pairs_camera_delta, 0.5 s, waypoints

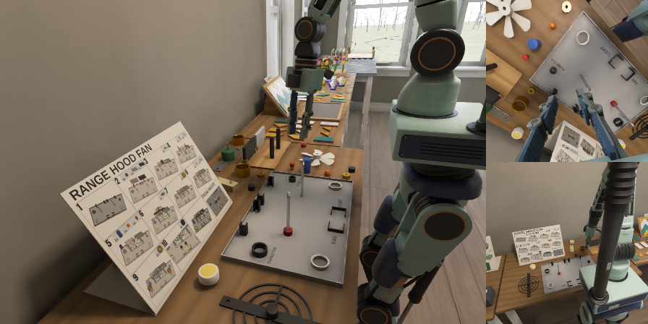R 169 -100 927, -5 93 36, 58 33 -75, 40. Base. Camera 535, -5 -90 -44

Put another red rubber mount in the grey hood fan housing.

position x=+51 y=-45 z=+192 rotation rx=+2.9 ry=+16.2 rz=+3.7 | base forward=+0 left=+0 turn_left=+0.0
